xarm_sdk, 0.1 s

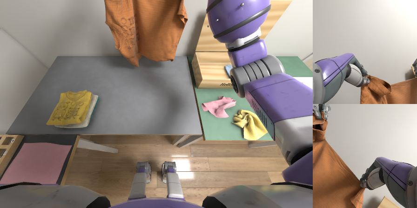R 695 -95 417, 51 8 -86, 85 13 52, 0, tips 15 40 125, 22 52 126, 5 50 125, -13 47 122. L 698 151 509, 40 -47 -78, -85 12 -51, 0, tips 15 -38 125, 21 -51 126, 6 -49 126, -12 -47 122. Base. Head 0 62. Camera 126 0 571, 47 0 -88, 0 -100 0
right.set_servo_cartesian([694.6, -95.0, 416.9, 148.8, 0.1, 98.5])
right.set_gripper_position(0)
right.move_thumb(15.5, 39.6, 125.3)
right.move_index(22.3, 51.5, 126.1)
right.move_middle(4.7, 49.6, 124.6)
right.move_ring(-12.9, 47.3, 121.5)
left.set_servo_cartesian([697.7, 151.3, 508.8, -146.9, -20.8, -111.1])
left.set_gripper_position(0)
left.move_thumb(15.5, -38.2, 125.1)
left.move_index(20.8, -51.1, 125.8)
left.move_middle(6.1, -48.5, 126.3)
left.move_ring(-12.3, -46.7, 121.9)
base.move(0.0, 0.0, 0.0)
head.move(0.0, 62.0)

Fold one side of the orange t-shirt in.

right.set_servo_cartesian([708.6, -96.0, 436.8, 146.4, -0.1, 97.9])
right.move_thumb(19.7, 75.4, 106.8)
right.move_index(18.3, 29.4, 115.3)
right.move_middle(4.9, 41.0, 119.7)
right.move_ring(-12.8, 47.3, 121.5)
left.set_servo_cartesian([711.8, 151.2, 531.0, -144.1, -20.3, -112.1])
left.set_gripper_position(5)
left.move_thumb(19.7, -73.7, 107.2)
left.move_index(19.0, -28.7, 114.7)
left.move_middle(4.9, -37.4, 120.0)
left.move_ring(-12.2, -46.4, 121.1)
base.move(0.1, 0.1, 0.0)
